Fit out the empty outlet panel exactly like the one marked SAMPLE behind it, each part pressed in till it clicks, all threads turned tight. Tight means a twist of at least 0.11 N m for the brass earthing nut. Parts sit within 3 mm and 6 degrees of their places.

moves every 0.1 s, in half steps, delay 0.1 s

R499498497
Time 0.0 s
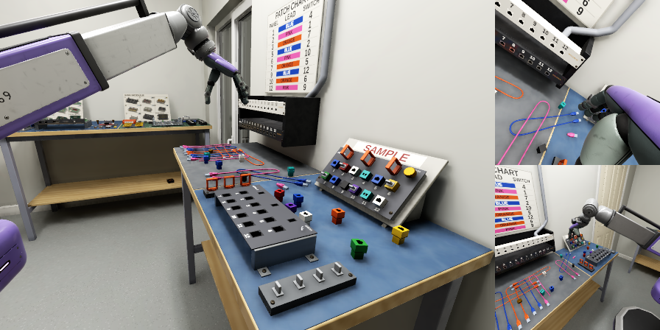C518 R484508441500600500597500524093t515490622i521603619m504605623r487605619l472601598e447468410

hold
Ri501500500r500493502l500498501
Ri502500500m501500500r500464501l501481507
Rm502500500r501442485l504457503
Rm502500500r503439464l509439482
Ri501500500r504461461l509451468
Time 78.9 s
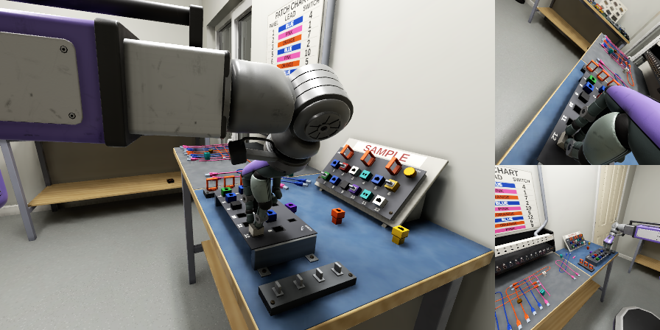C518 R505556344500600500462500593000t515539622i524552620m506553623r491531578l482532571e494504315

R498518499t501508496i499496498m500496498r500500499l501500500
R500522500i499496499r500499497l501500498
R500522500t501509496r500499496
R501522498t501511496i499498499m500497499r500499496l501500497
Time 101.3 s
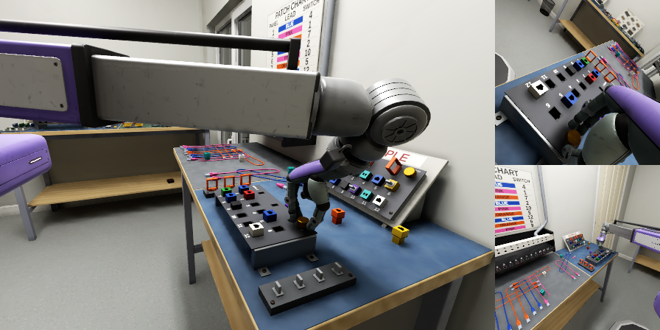C518 R527558348500600500446500584019t515529622i523563623m506563623r491531579l482532570e520506329

R498498499500528500500i500497500m500495500
R498498499500546500500i500497500m500495500
R498500499500564500500i500497500m500500499
R496500499501592498500t501506498i500499500m500496498r500500499
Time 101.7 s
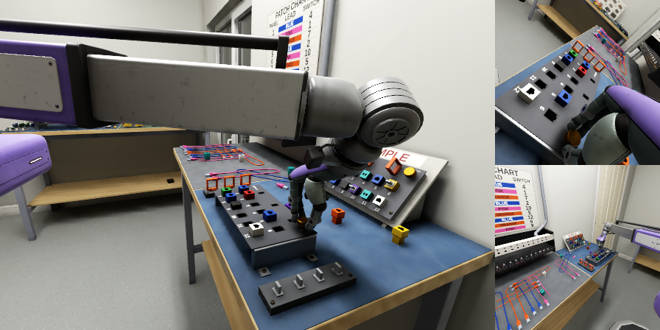C518 R527558349499600499471500596017t514529622i524561623m506561624r491531579l482532570e514506326

R497498497501614498500t502517495i499495499m500491496r501499496l501500498
R497496497501628498500t504526490i498490497m499486494l501499496
R498496499501630498500t504527489i498488497m499484493r500499496l502499496
R498498499501630498500i498487496m499483492r500499496l502499496
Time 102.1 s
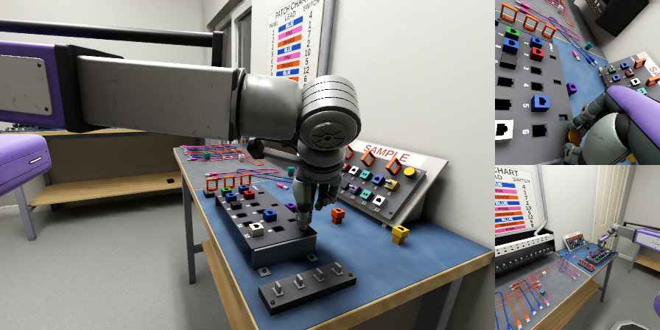C518 R527558348499600500549501587013t515532622i523560622m506560623r492531576l483531567e492506326

R496496500499628497500m499483492r500499496l501500496
R496496500499626497500r500499496l501499496
R496498500499622497500m497482492r500499496l501499496
R496498500498620499500r500499496l501500496
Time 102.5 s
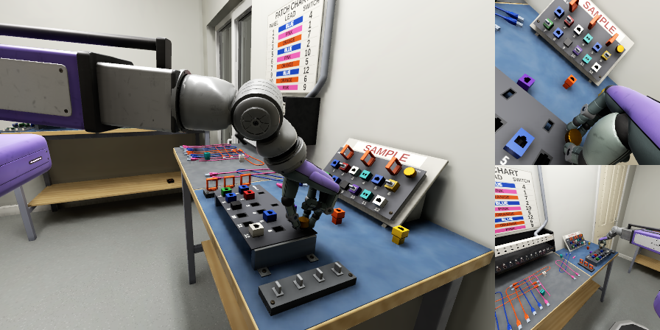C518 R527558348499600501598501521013t515533622i524560622m506561623r492529572l484530562e476506339

R497496501498616499500
R497496501498618499500i497486496m501483492r500499496
R499498502498624499500i497485495r500499496l500500499
R499498502496630500500
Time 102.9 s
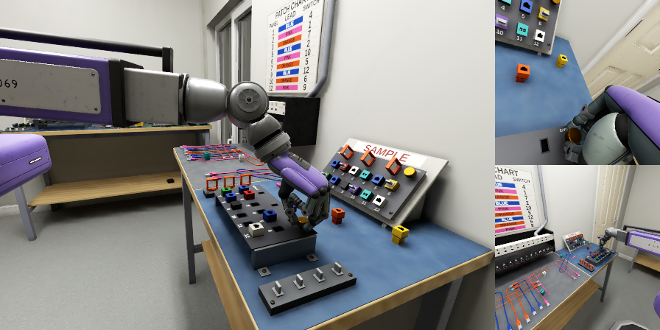C518 R526558348499600502584502445012t516533622i524562623m506559623r492528568l484530558e477506356

R501496503496632500500t502524489m500486493r500500496l500501499
R501496503497630501500
R501498503499630502500
R501498503499630502500
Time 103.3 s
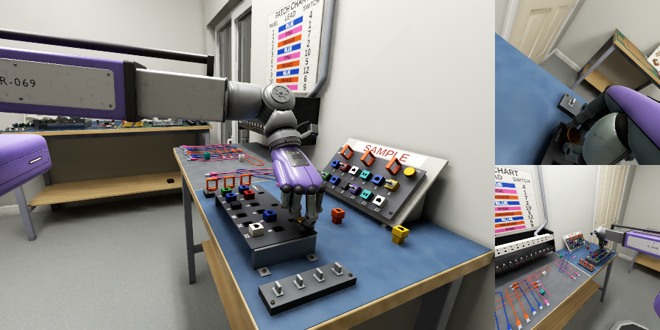C518 R526558348500600501511501401012t515533622i524561622m507559623r492528565l484531556e495506369

R501498503499630502500
R502496501499600502500
R503496499499552504500
R501496498499516502500
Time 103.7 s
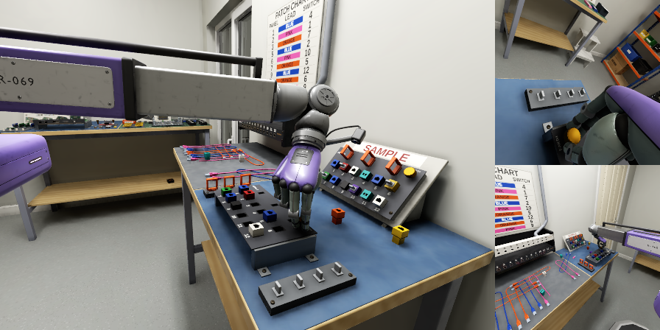C518 R526558348500600500448500414012t514533622i524561622m508559623r492528565l484531556e513506369

hold
hold
R500496500500492500500t503518493i498490497m498489495
R500496500500482500500t501505499i499497500m499497499r500500499
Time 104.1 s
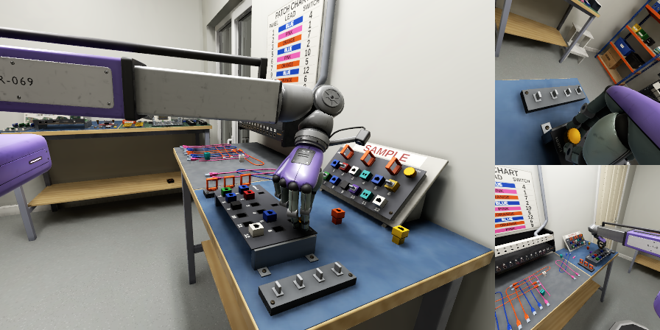C518 R526558348500600500448500414012t514533622i525561622m507559623r492528565l484531556e513506369

R500496500500464500500t500499500i500501500m500501500r500500501l499500500
R501498498500446500500r499500500l500500499
R501498498500418500500t499499500i500500499m501501500r500500499l501500500
R498498499501396498500t500499500i500501500m501500499r500500499l501500500
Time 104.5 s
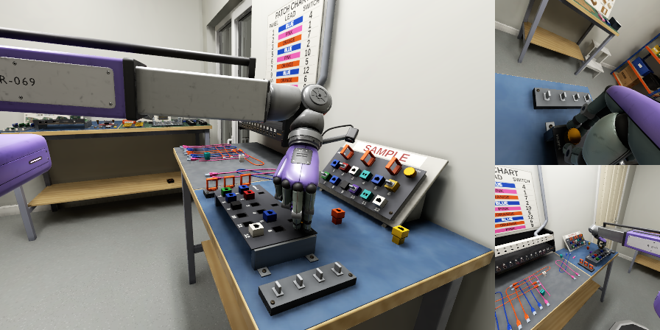C518 R527558348499600500480500402017t515531622i525563623m507562624r492528566l483531556e504506371

R498498499501382498500t500497500i500506500m501502499
R498498499501380498500t500496499i500504499m501502498
R498498499501378498500m500502499
R496496499501380498500t500499500i500499500
